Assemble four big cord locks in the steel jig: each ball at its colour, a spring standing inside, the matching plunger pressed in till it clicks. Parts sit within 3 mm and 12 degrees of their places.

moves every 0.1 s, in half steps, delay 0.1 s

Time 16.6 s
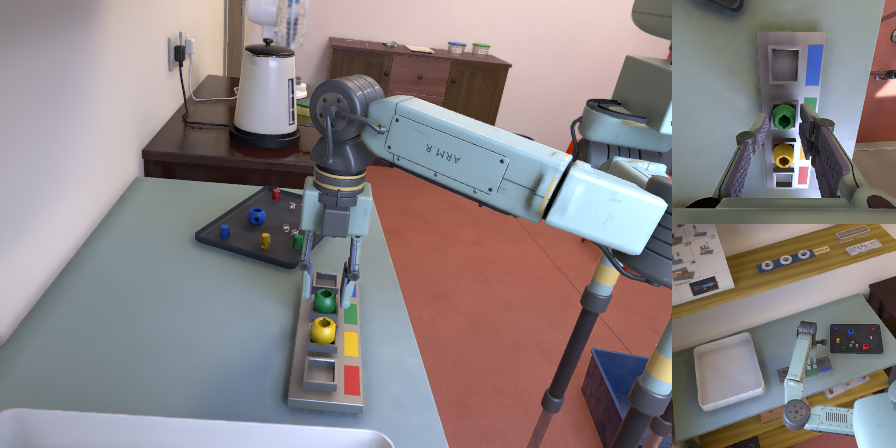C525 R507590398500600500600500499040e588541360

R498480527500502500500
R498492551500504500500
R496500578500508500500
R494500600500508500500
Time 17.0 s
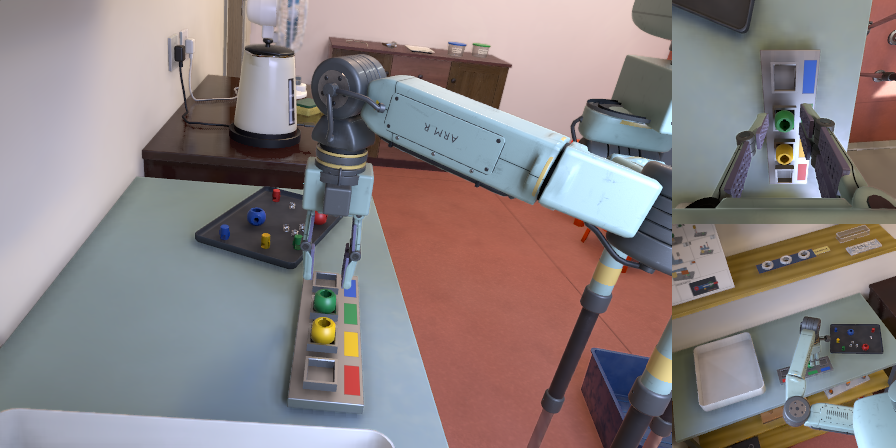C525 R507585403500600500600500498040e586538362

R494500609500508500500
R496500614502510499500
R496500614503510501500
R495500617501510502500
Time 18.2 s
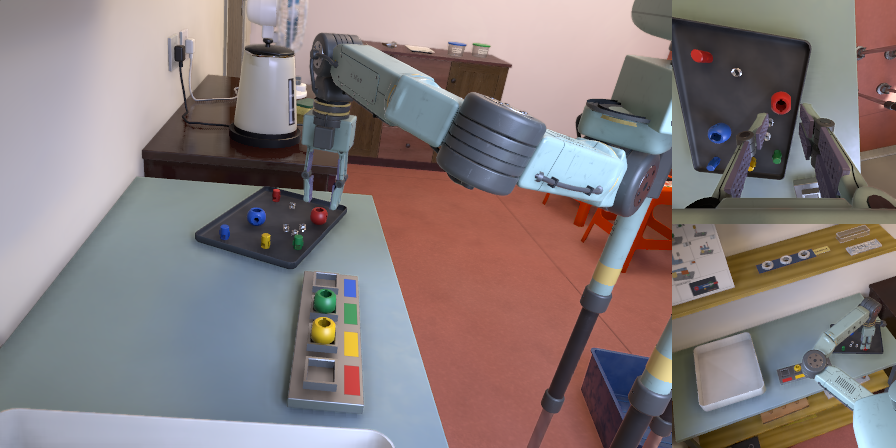C525 R503588471500600500598500479040e546534393

hold
R500502500
hold
hold
R499514498
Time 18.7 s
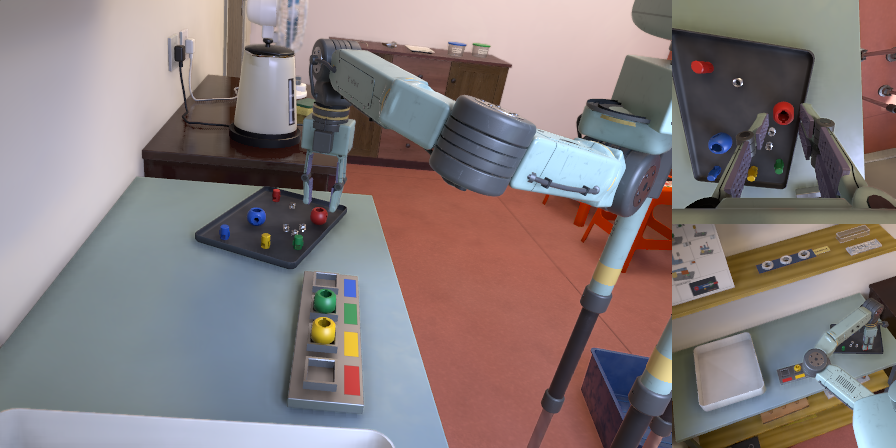C525 R503589472500600500598500478040e546534392

R497528499499502498500
R497530499
R500522500500500500460
R502512499
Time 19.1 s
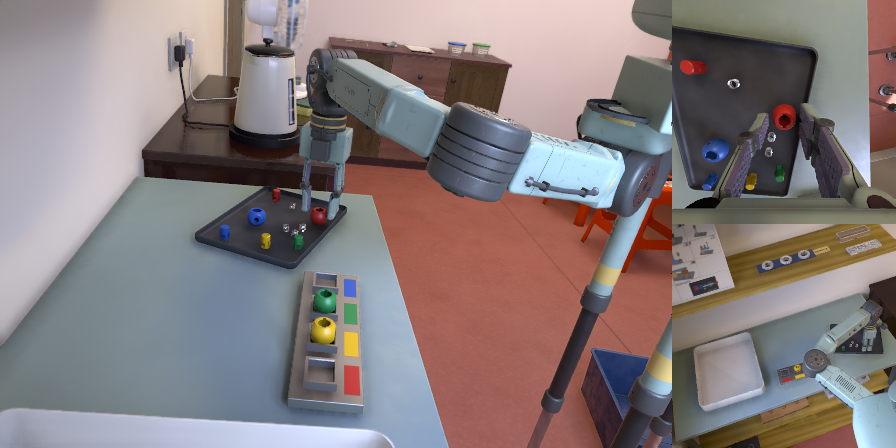C525 R503594472501600500597499477040e545537393

hold
hold
hold
R500486500
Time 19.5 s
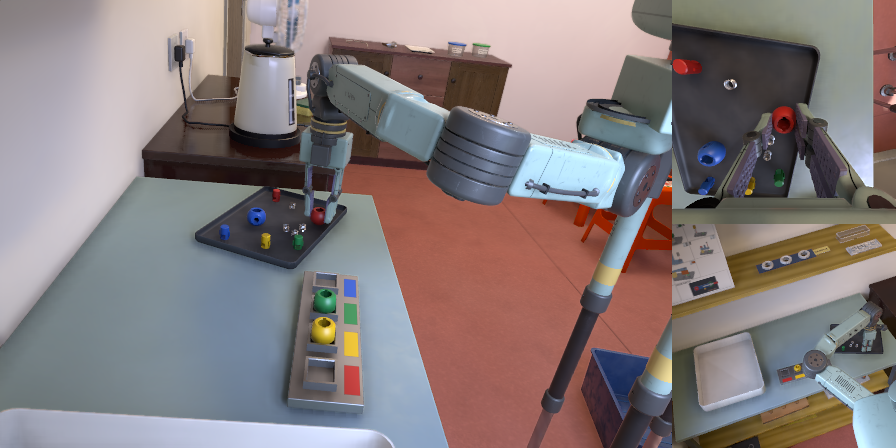C525 R503595472500600500597500478029e545537392

R498470496
R499450483
R502440462500498500500
R501450436500496500500
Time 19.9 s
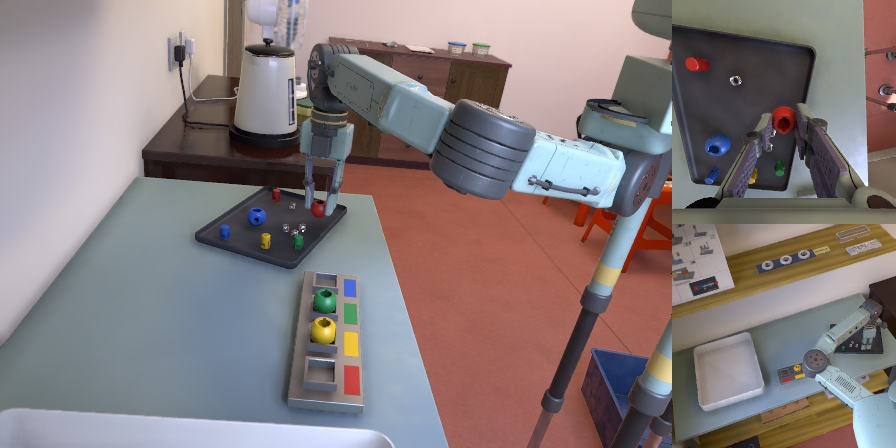C525 R503589470500600500597500478028e547535392

R502470412499494498500
R502488397499494498500
R504498390500494500500
R503500388500494500500
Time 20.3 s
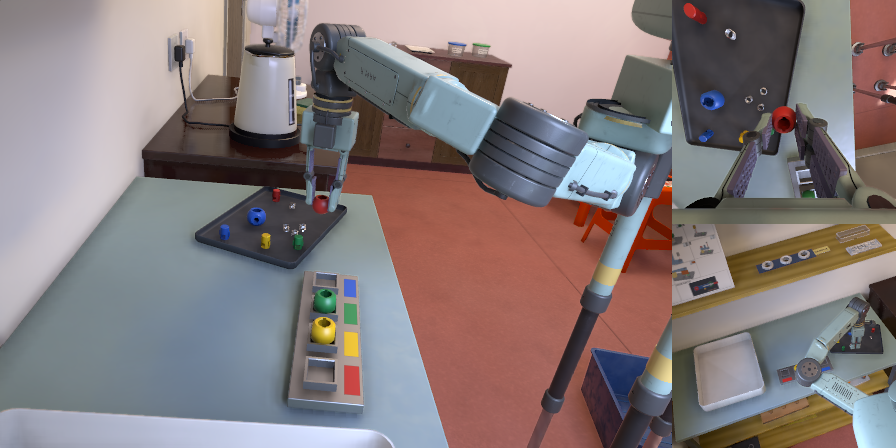C525 R503582453500600500598500481028e557532381

R502500386498492501500
R502500386497492499500
R504500386497494499500
R503500388500494500500
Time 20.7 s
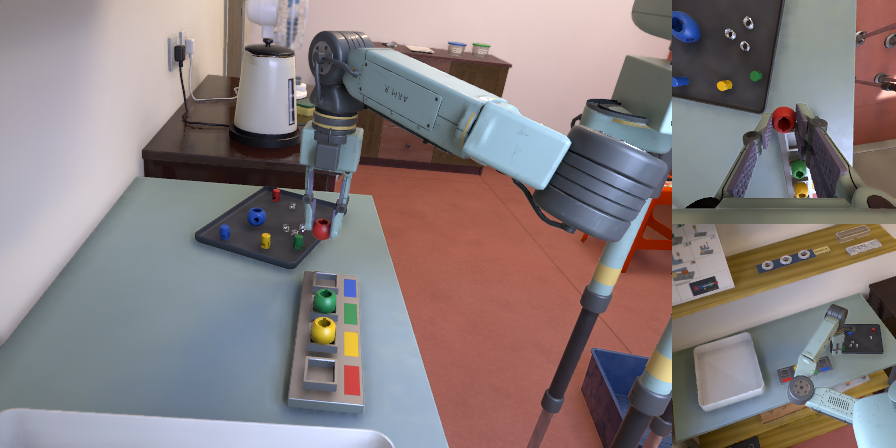C525 R504582428500600500599500486028e571535369

R503500388500494500500
R502500386500494500500e558486478
R502500386498492501500e554478484
R503500388498492501500e546492485
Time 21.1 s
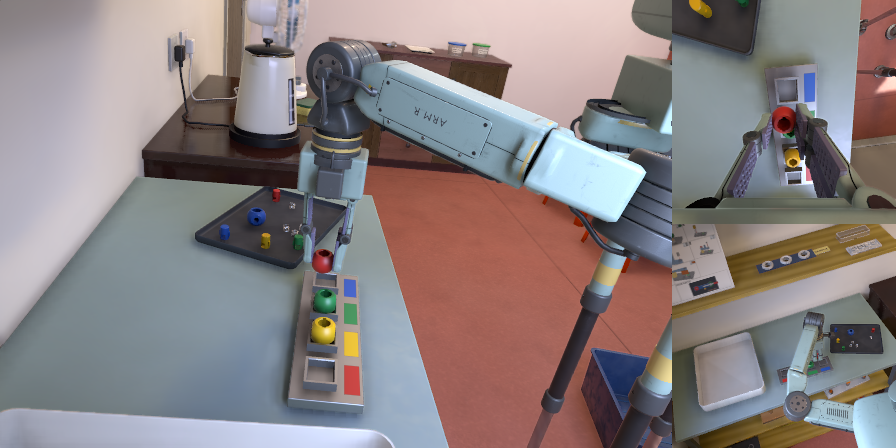C525 R505582404500600501600500491028e585535363

R502502386498494501500
R503504388500494500500
R502508397497494499500
R503518419497494499500
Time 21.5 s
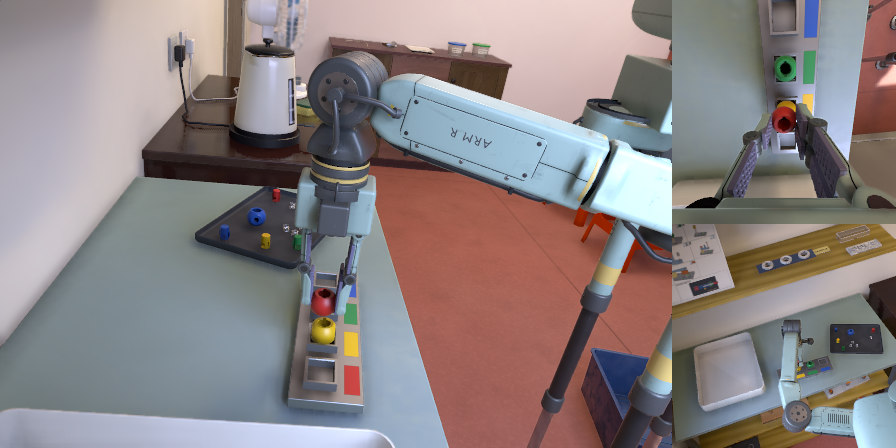C525 R506582379500600501600500496028e593536360

R500526439498496501500
R500526465
R500520485
hold
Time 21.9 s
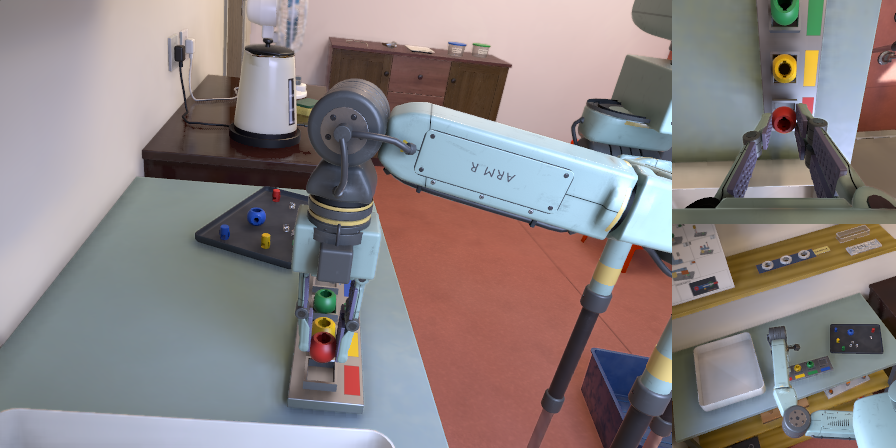C525 R507587365500600500600500499028e596539358

R500502500
hold
hold
R501504502
R501508502500498500500
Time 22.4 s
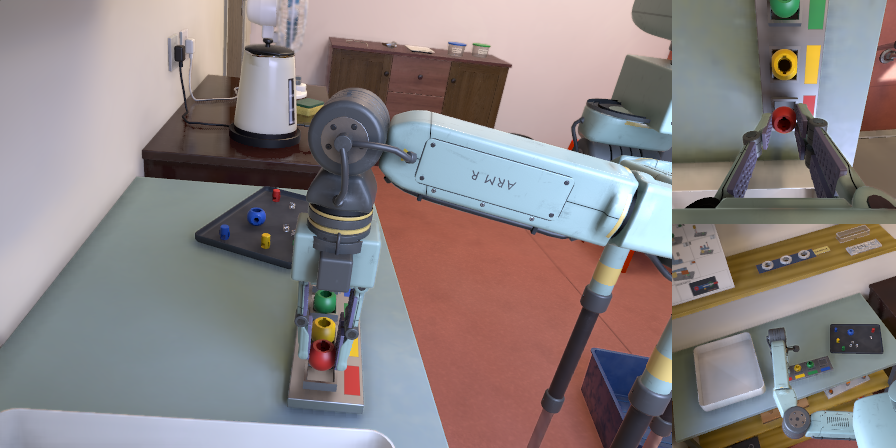C525 R507588365500600500600500499028e596539358

R503514501
R500518500
R500518500
R500512500500500500511
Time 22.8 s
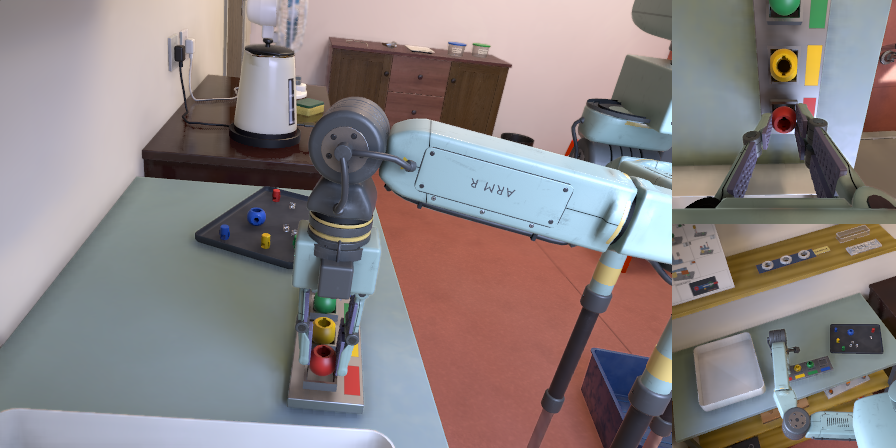C525 R507591365500600500600500500028e597540358

hold
hold
hold
hold
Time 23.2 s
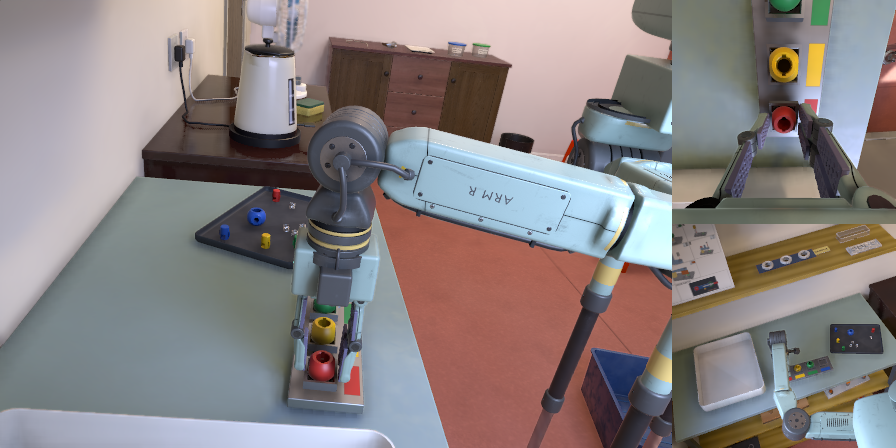C525 R507592365500600500600500500040e597541358

hold
R500488500
R498476501
R499468503
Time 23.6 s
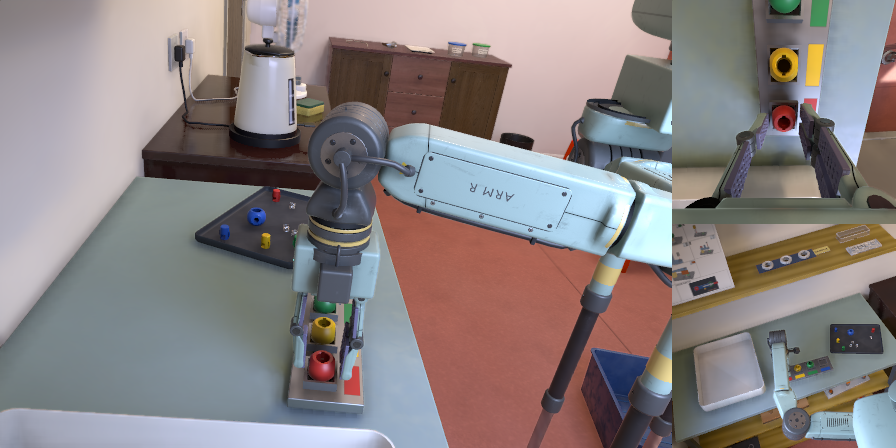C525 R507590365500600500600500500040e597541358

R498470510500496500500
R492480527500486500500
R484492550500476500500
R474498578500462500500
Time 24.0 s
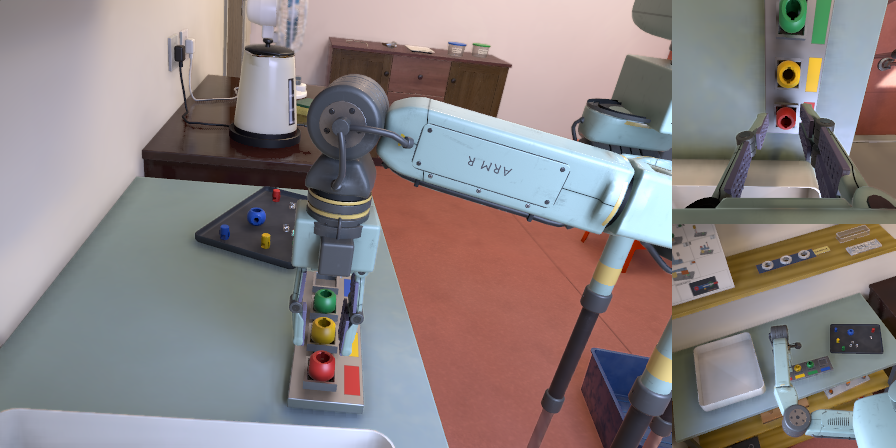C525 R506585369500600500600500507040e595537359

R468500600500452500500
R466500610500446500500
R465500612500444500500
R464500615502444499500
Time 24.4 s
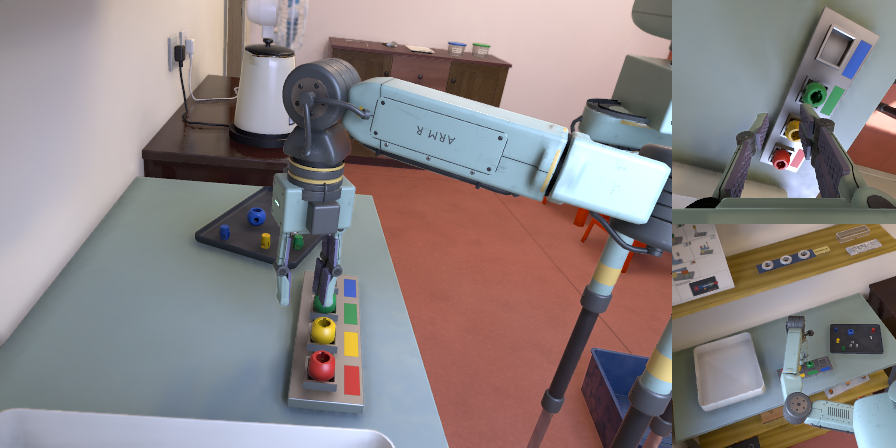C525 R499585391500600499591500541040e586534362

R463500618502442499500
R464500615500442500500
R464500615500442500500
R464500615501442502500
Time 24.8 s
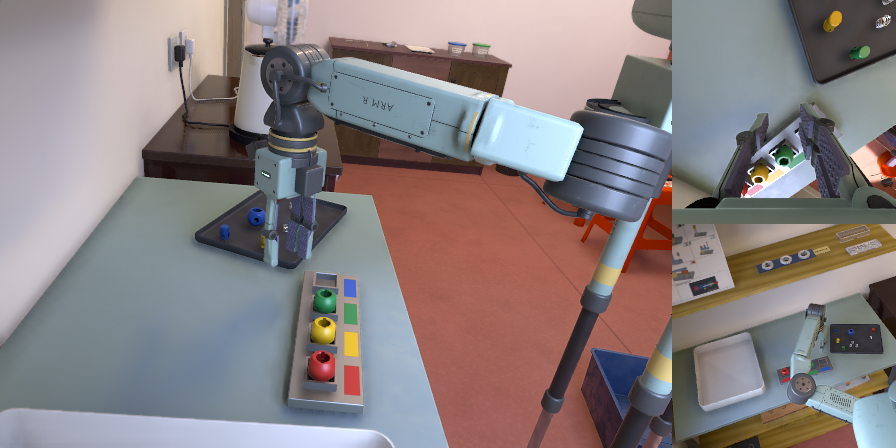C525 R489585419501600499562500579040e567529374

R463500618501442502500
R464500615501442502500
R465500617501444502500
R466500614500444500500
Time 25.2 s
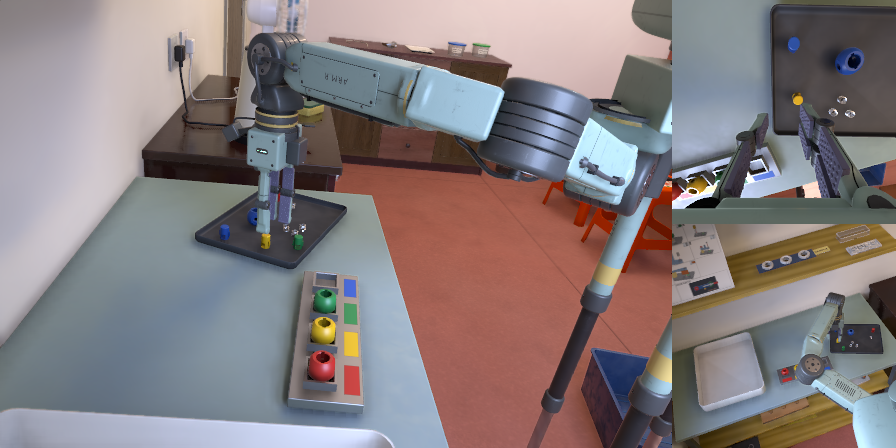C525 R482585441500600500529500596040e556527384

R467502607500448500500
R473510585501458502500
R481516562501468502500
R489518535501480502500
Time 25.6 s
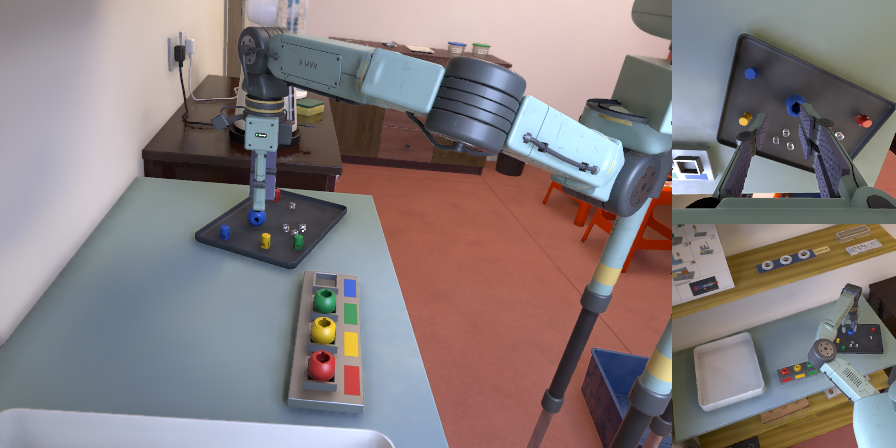C525 R476587462501600500494500600040e544525401

R495516513
R499508503
hold
hold
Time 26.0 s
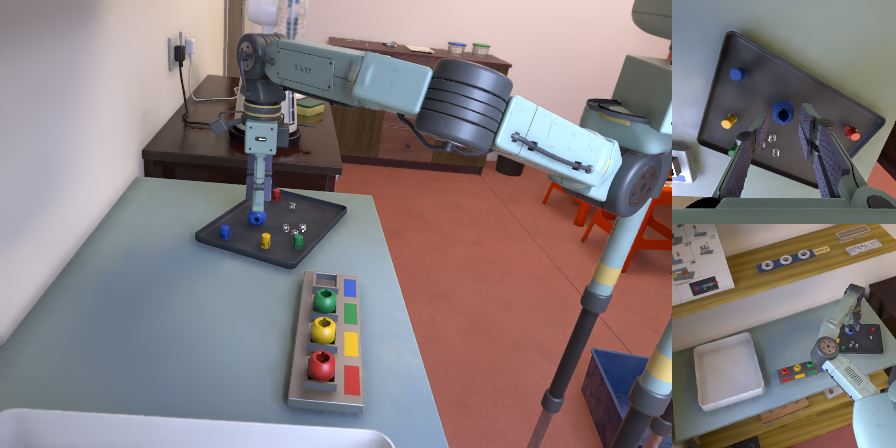C525 R475589465500600500488500599040e541526404

hold
R497504499
R497510497
R497518499502498499500
R500524500
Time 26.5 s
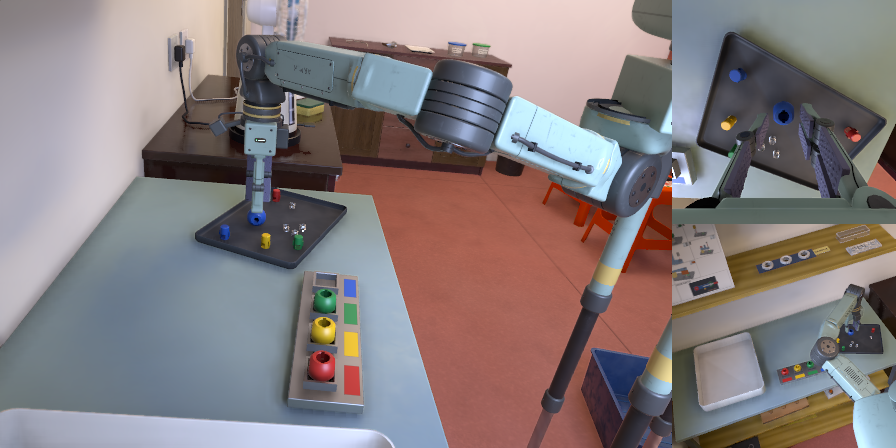C525 R474590464500600500488500599040e541527404

R500522500500500500500
R500516500500500500460
R500510500500500500500
hold
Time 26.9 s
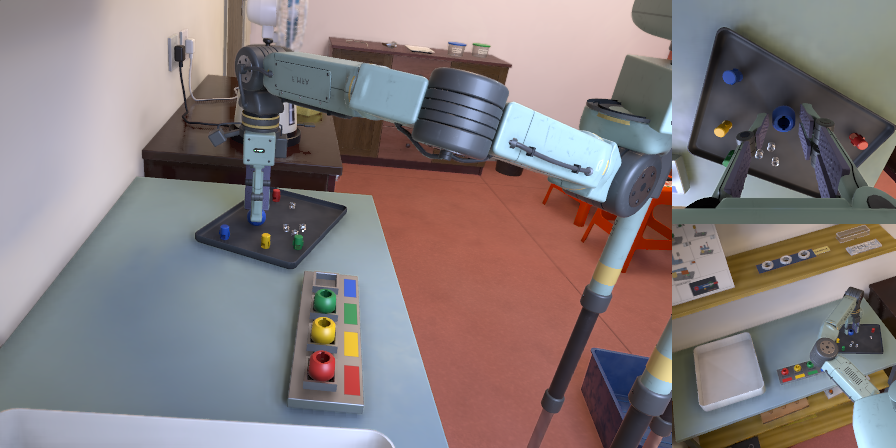C525 R474594465500600500488500599039e541529403

R500502500
hold
hold
hold
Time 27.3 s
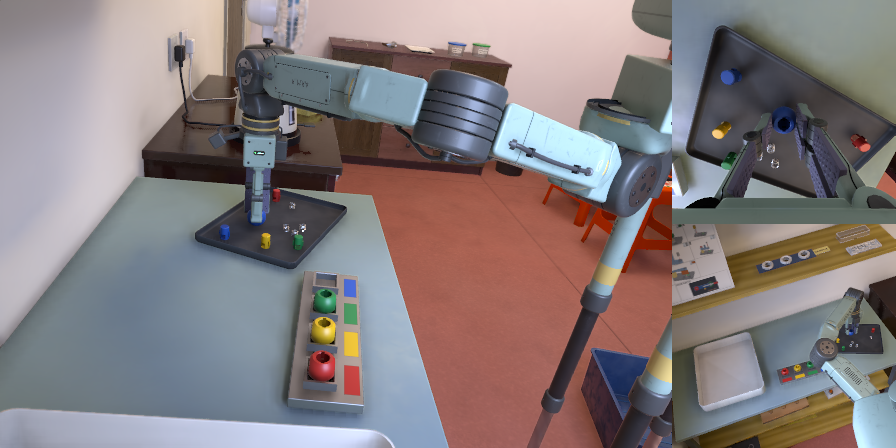C525 R474595464500600500488500599029e541529403

hold
R500488500
R501474497500502500500
R503460492500506500500
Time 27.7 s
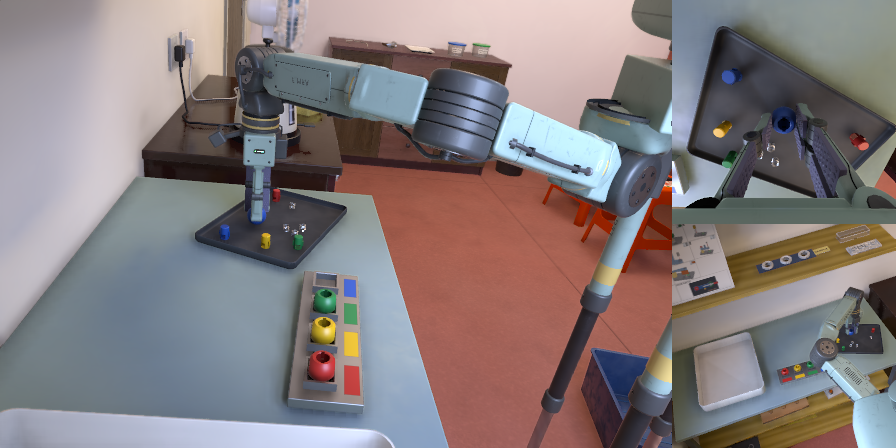C525 R474594465500600500488500599029e541529403

R509458485500512500500
R517470473500526500500
R528486458500540500500
R536498446500552500500
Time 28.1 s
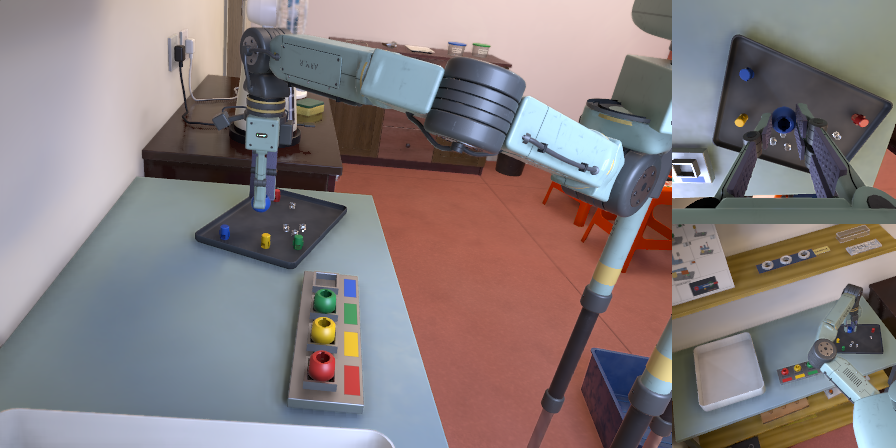C525 R477586460500600500503500600028e544525401

R538500441500558500500
R539500438499560498500
R540500435499560498500
R540500435499560498500
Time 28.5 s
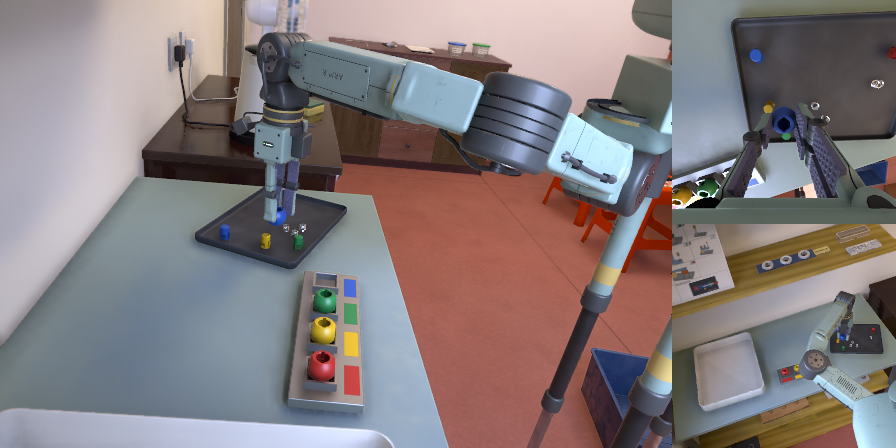C525 R487586446500600500549500587028e554527386

R540502435500562500500
R541500437500562500500
R543500436499562498500
R541500437499562498500
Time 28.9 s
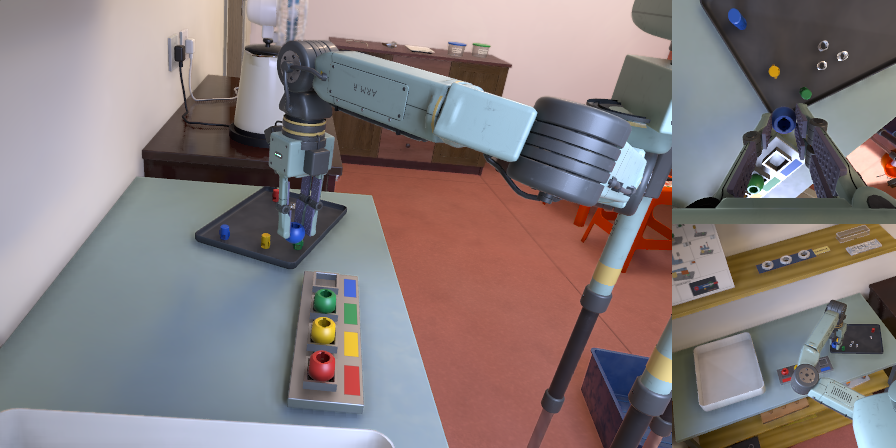C525 R494586434499600501579500561028e563529377

R540502435499562498500
R537500439500558500500
R537500443500556500500
R531504455499546498500
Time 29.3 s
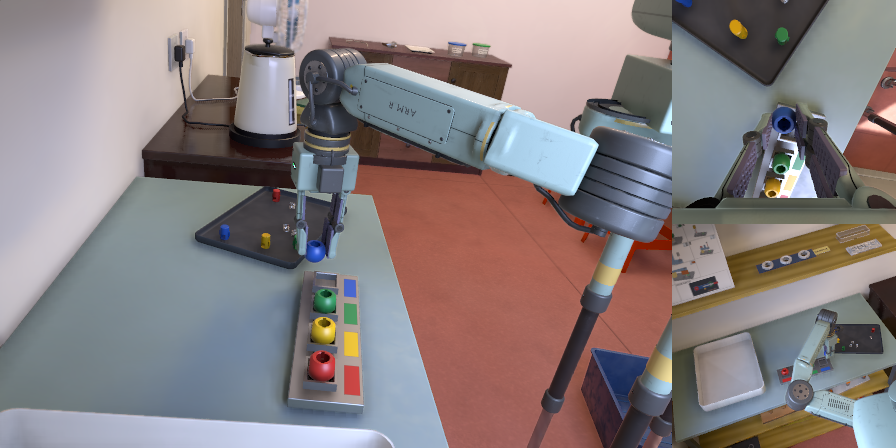C525 R503586420499600501598500521028e575533368

R522508465499534498500
R511508480500520500500
R505506491500508500500
R502504499
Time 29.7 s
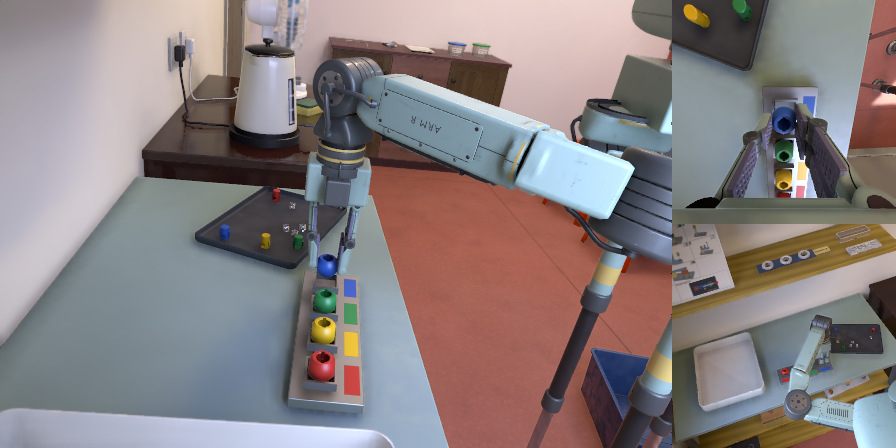C525 R507588414500600501600500499028e582536364

R500502500
hold
hold
R500504500
R500508500
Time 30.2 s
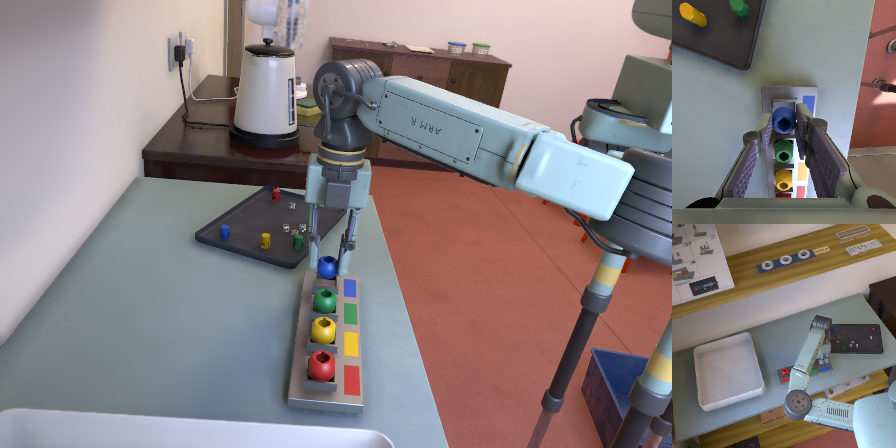C525 R507588414500600501600500499028e582536363

R500514500
R501518502
R501518502
R500512500500500500511
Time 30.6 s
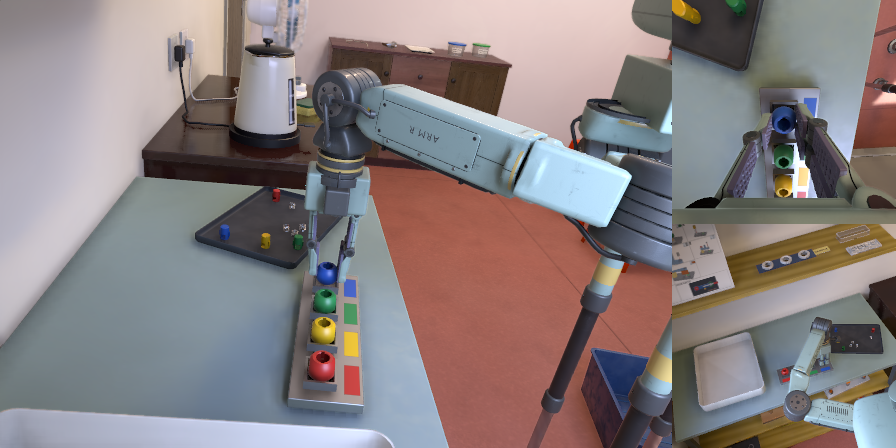C525 R508591414500600501600500499028e582538363

hold
hold
hold
hold
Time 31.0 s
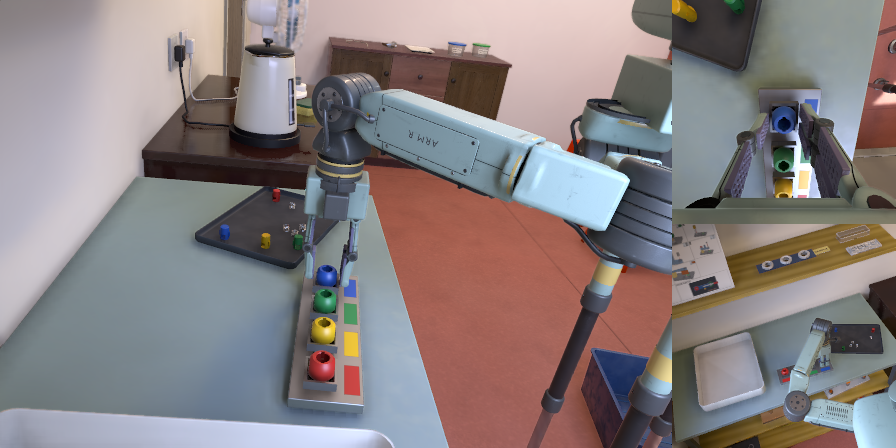C525 R507592414500600501600500499040e582538363

hold
R500488500
R500476500
R499466503
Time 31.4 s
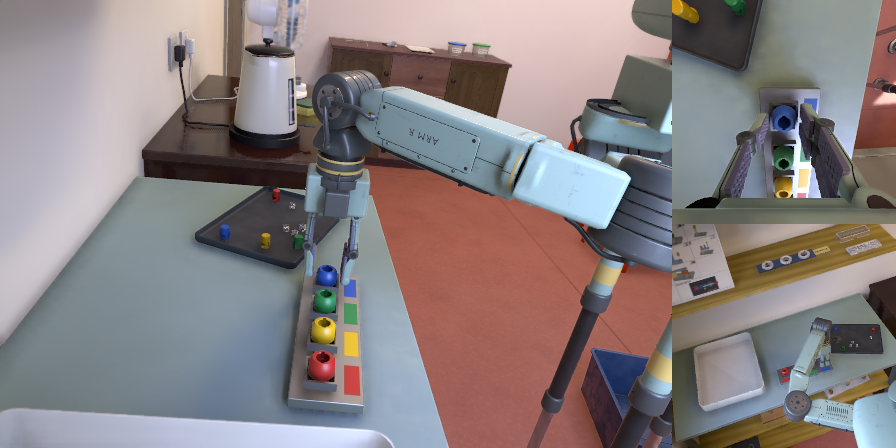C525 R507591414500600501600500499040e582538363

R497466508500500500482
R492478523
R486494543
R478500566
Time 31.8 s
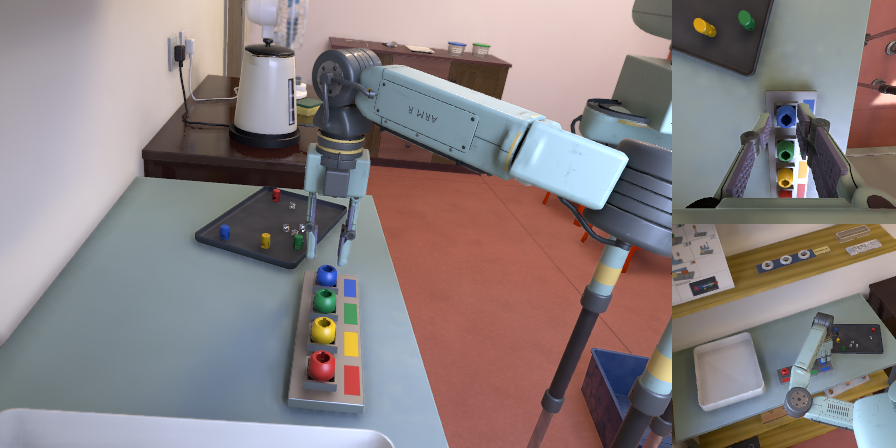C525 R506585417500600500600500499029e580535365

R471500581
R469500591
R467502596
R467504596
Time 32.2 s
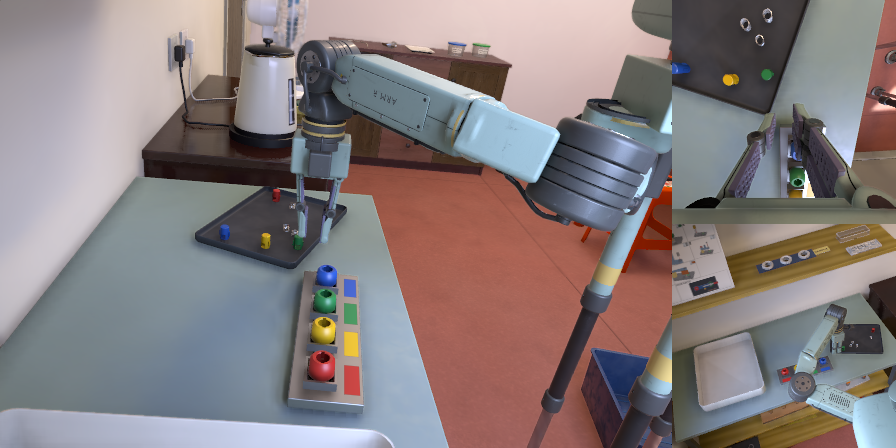C525 R500585435501600500600499499022e568533372

R470506589
R476516571
R483526553
R491528530
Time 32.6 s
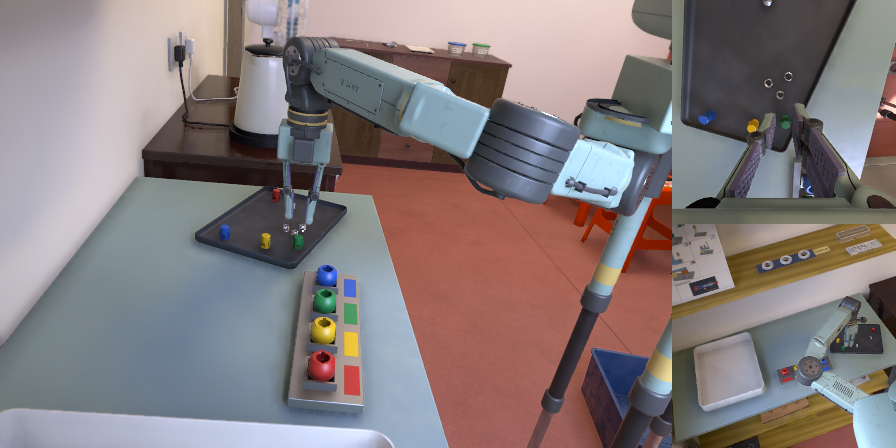C525 R494588452501600500600499499022e554532384

R496520510
R499510503
hold
hold
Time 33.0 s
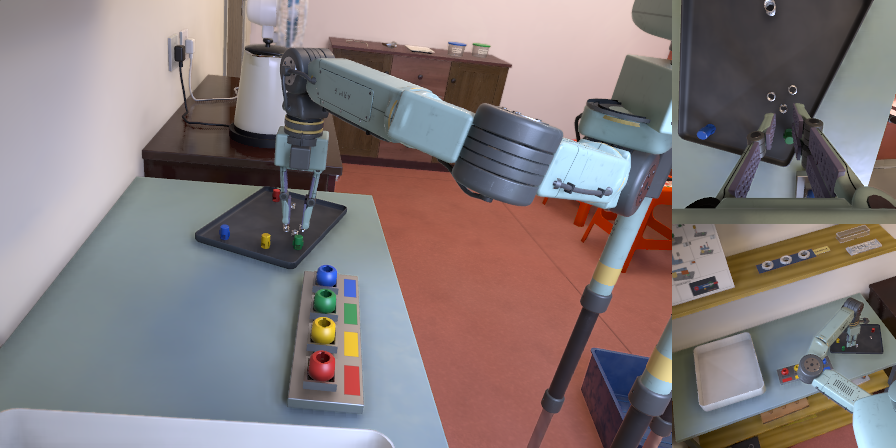C525 R493591455500600500600500499022e551534386

hold
R499512498
R499524498
R499526498
R499520498498500501500
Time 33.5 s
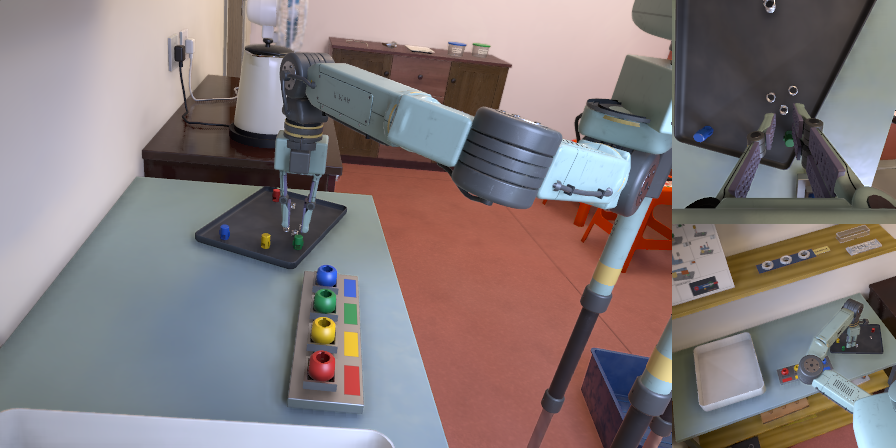C525 R493594455500600500600500499022e551536386

R500512500
R500508500500500500488
R500504500
R500502500
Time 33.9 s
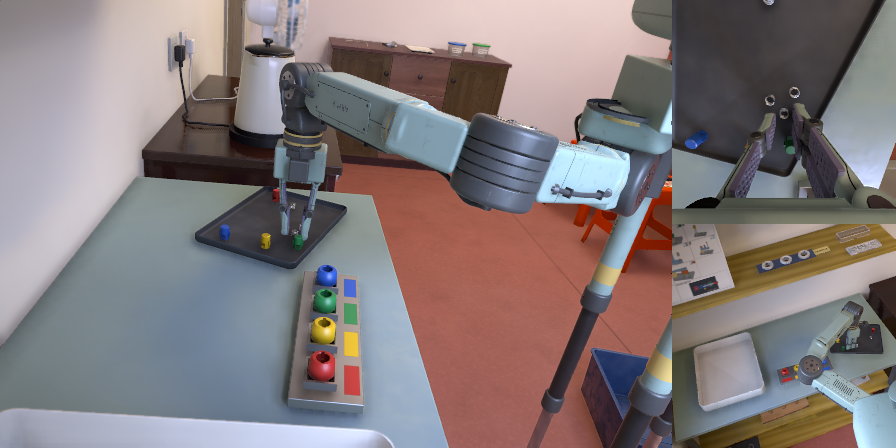C525 R493597455500600500600500499020e551537386

hold
hold
R500488500
R499470498500500500497
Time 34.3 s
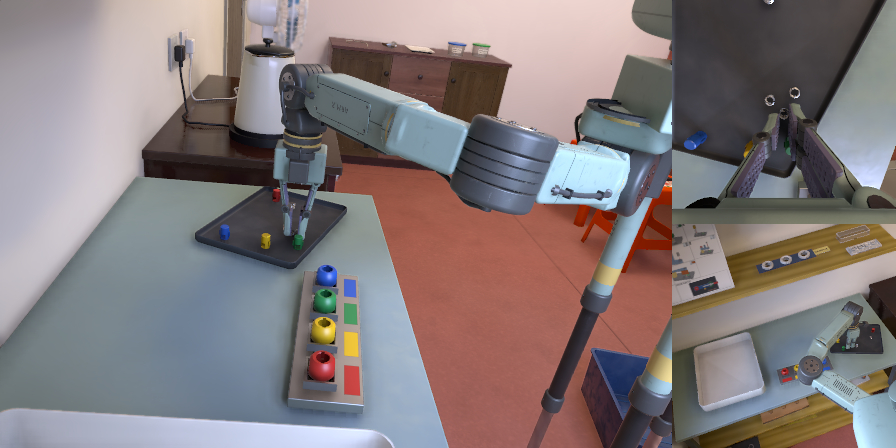C525 R493597455500600500600500499012e551537386

R501450493
R502440484
R505452461
R508470436
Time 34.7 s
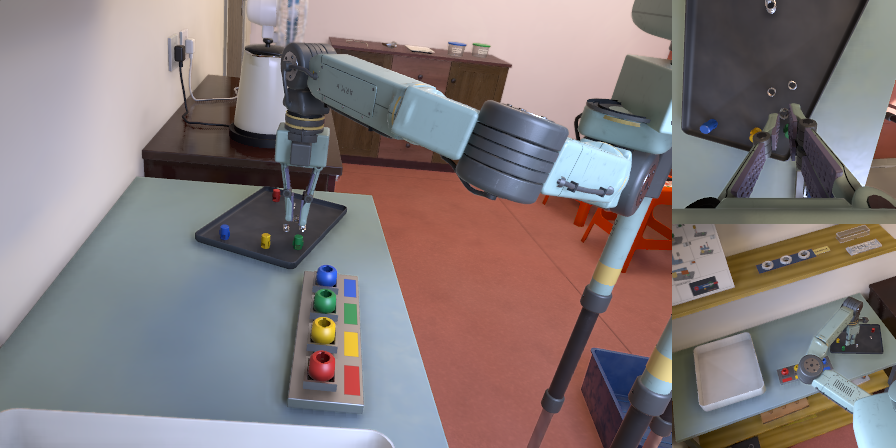C525 R493588453500600500600500499011e552533385

R514486409
R516496393
R517500385
R516502383
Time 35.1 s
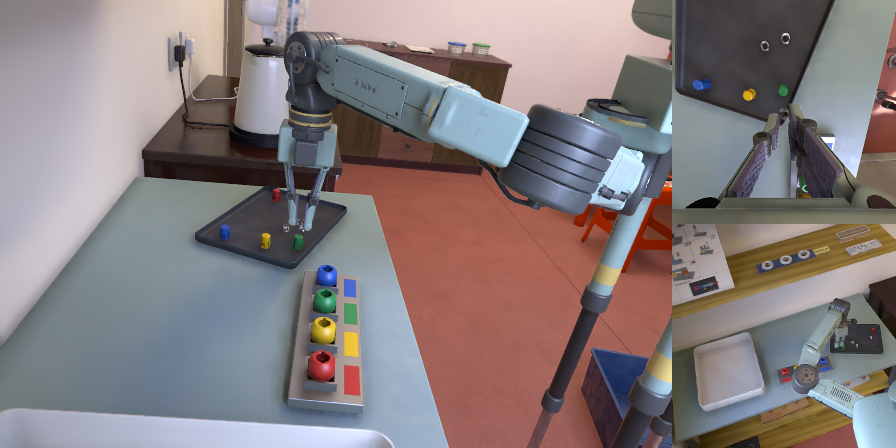C525 R496584435500600500600500499011e563532376

R516502383
R518500382
R518500382
R516500383
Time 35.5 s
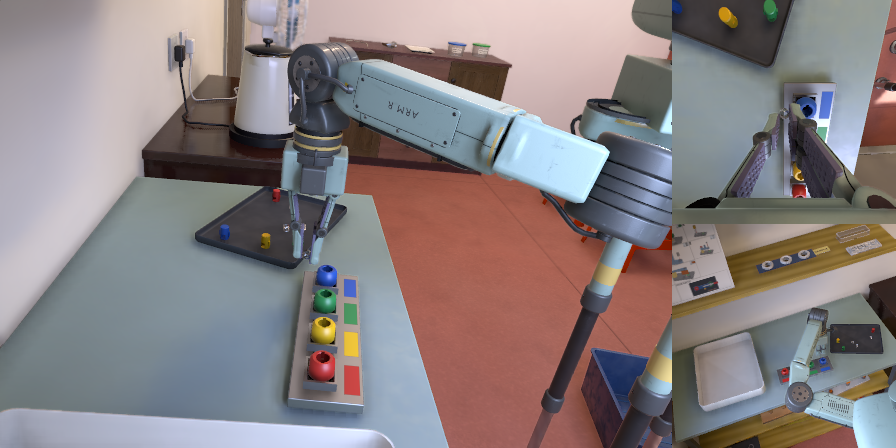C525 R500584410500600500600500499011e578534366

R516500383
R517498385
R517500385
R515500392
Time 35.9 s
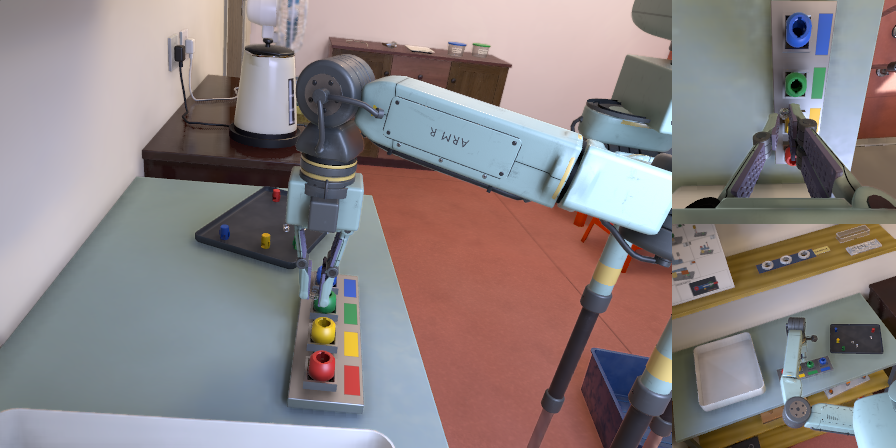C525 R504584385500600501600500499011e590536361

R513504412
R510508435
R505510465
R502508484
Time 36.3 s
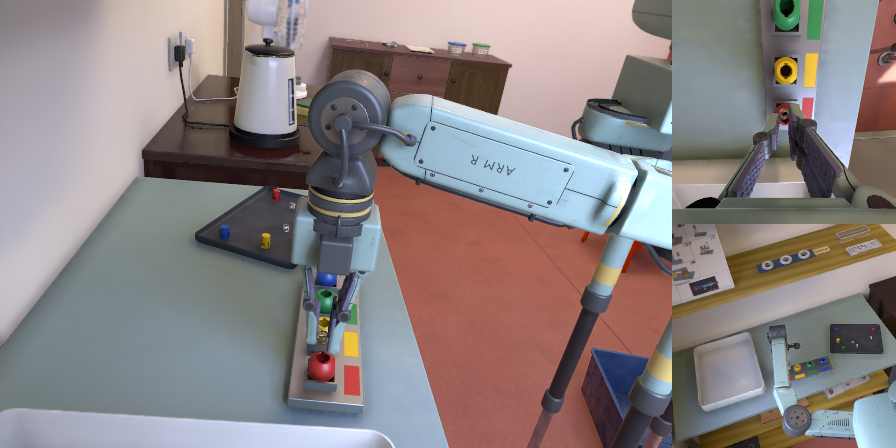C525 R507584365500600501600500499011e595538359

R500504496
hold
hold
R500504500
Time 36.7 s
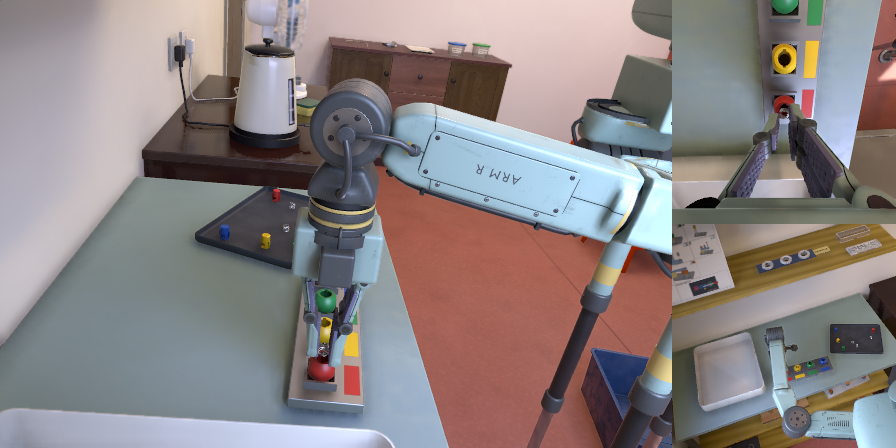C525 R507586363500600500600500499011e596538358

R500508500
R500512500
R501514502
R501510502
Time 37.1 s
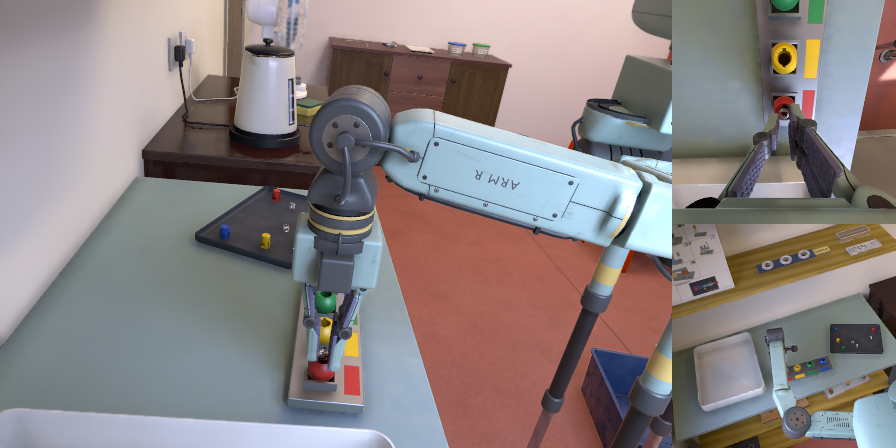C525 R507587363500600500600500499011e596539358

R500504500500500500504
hold
R500500500500500500509
R500494500
